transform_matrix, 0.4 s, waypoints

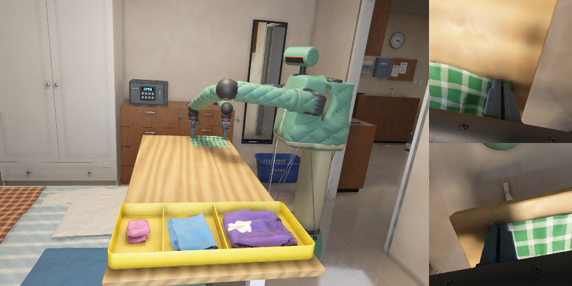R 520 -117 13, 0 0 -100, -3 100 0, 2. L 745 -137 13, 1 0 -100, -5 -100 0, 2. Base. Camera 916 1843 546, -16 -95 -28, -99 15 7
right matrix: -1.000 -0.026 0.003 0.520 -0.026 1.000 0.002 -0.117 -0.003 0.002 -1.000 0.013; gripper: 0.002
left matrix: 0.999 -0.052 0.005 0.745 -0.052 -0.999 0.002 -0.137 0.005 -0.002 -1.000 0.013; gripper: 0.002
base: 0.000 0.000 0.000

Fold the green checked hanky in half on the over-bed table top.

right matrix: -1.000 -0.026 0.000 0.520 -0.026 1.000 0.004 -0.116 0.000 0.004 -1.000 0.011; gripper: 0.004
left matrix: 0.999 -0.052 0.005 0.746 -0.052 -0.999 0.003 -0.134 0.005 -0.003 -1.000 0.012; gripper: 0.004
